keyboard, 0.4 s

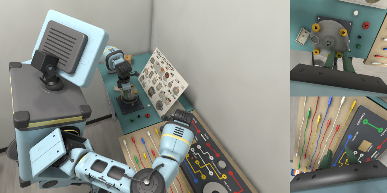R 167 782 389, 0 100 -1, 48 1 87, 42. L -103 804 731, 0 100 -1, 32 -1 -95, 26. Base. Camera 1794, 2 75 66, 100 -3 0

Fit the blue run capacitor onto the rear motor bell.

L> r23
